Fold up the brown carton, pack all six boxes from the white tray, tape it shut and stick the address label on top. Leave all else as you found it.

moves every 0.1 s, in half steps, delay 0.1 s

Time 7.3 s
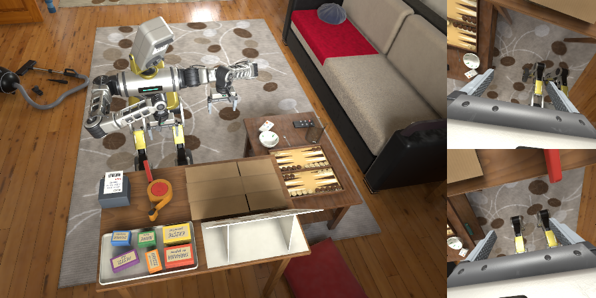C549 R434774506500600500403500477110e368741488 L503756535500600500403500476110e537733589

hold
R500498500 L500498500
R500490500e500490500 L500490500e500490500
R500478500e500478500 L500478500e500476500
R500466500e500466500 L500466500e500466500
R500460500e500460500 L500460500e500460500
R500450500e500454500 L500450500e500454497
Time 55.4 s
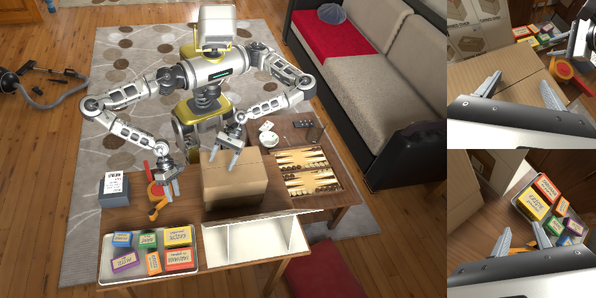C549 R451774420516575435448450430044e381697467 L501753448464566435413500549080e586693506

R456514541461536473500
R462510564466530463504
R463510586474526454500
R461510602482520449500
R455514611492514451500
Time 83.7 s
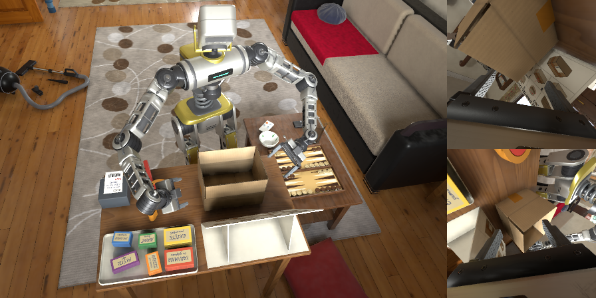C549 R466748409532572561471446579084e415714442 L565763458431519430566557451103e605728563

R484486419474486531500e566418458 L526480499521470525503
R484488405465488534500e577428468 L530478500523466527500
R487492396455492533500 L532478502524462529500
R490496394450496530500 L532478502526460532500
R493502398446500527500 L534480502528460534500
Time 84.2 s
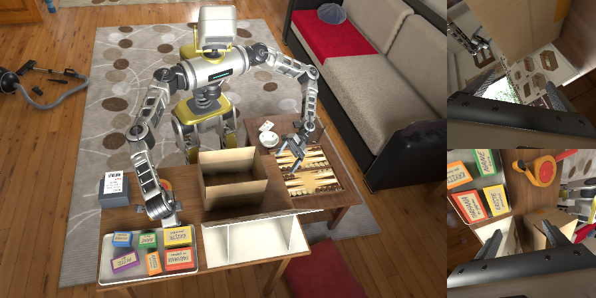C549 R462745386506593536476466591084e434697434 L573757458450520416559579484106e607723572

R496506403445506523500 L532480502526460534500
R498506407443510519500 L530482502526460534500
R501504434460506511500 L528484502526460534500
R504504472481502504500 L526488501526460534503
R505504495 L522490503526460534500
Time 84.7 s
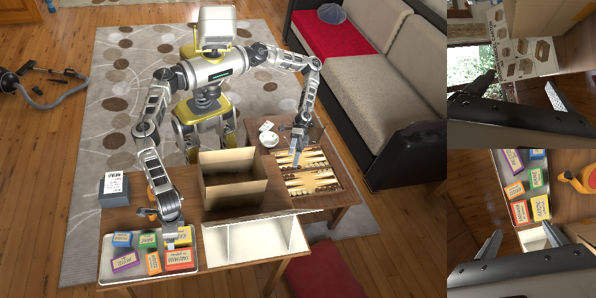C549 R461746367493600499484499599084e436694434 L581753459476531408529593524106e610713576

L518492502526460534500
L514494502526460534500
L510494501526460532500
L506494503526460532500
L501494504526460532500
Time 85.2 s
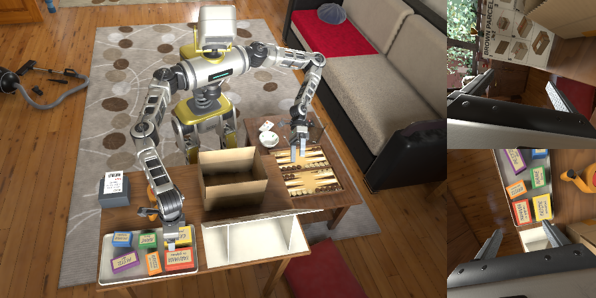C549 R461746367493600499484500599084e436694434 L584751460500551414481584550109e612708572

L499494504526460532500
L495492505526458530500
L491492507526458530500
L489490509526458530500
L487486510529456528500
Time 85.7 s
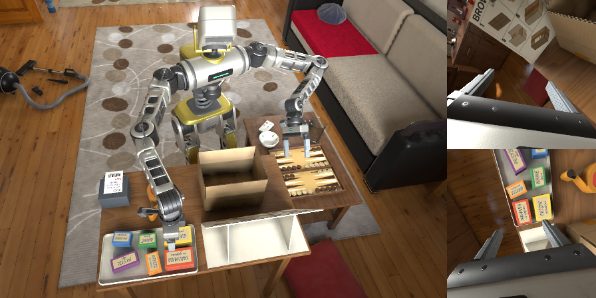C549 R461746367493600499484500599084e436694434 L582748462513573433439559552109e613707562

L484484512531456528500
L482480514529458528500
L482476516529458526500
L483472520531458524500
L487468523533458524500
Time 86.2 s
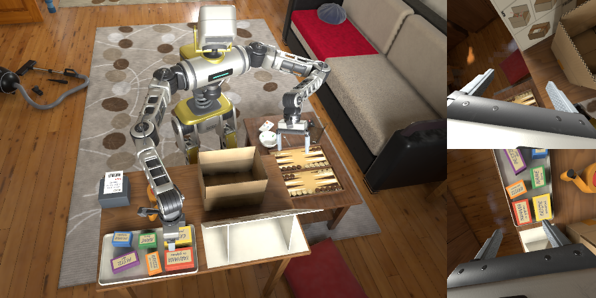C549 R461746367493600499484500599084e436694434 L578743466514590458412530536109e611703547

L492460527535458525500
L496454532535460523500
L504446535538460521500
Re500500498 L513442538540462521500e496448483
L513456528528474516500e499448496
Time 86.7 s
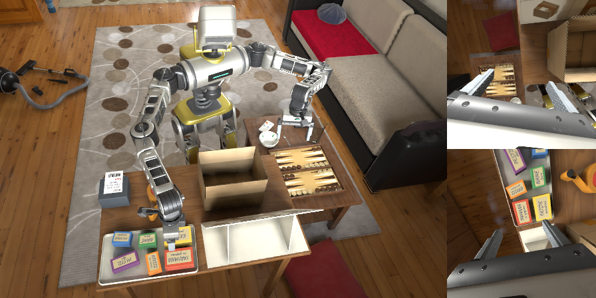C549 R461746367493600499484500599084e436694434 L578730474502600495400503505109e609695538

R500500500 L508480513
hold
hold
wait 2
R500502500 L500502500
R500510500 L500510500
